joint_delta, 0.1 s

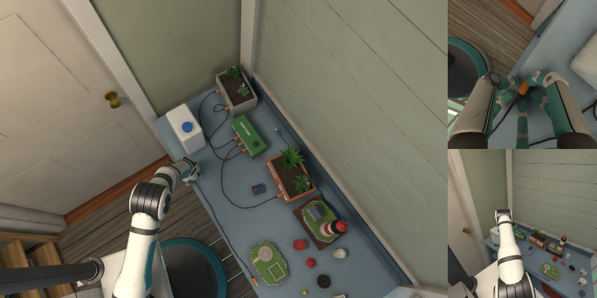R joints -60 68 88 23 18 44, 321 514 18, -4 17 -98, 99 -9 -5, 35, tips 0 -26 147, 25 -8 146, 15 20 147, -15 21 146, -24 -8 146. Torso joints 874. Base. Camera 418 92 1474, 7 32 -95, 95 -32 -4

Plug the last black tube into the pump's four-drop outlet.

R500504498501499499501t500500500i498500500m500500500r499500500l499500501 B500500500
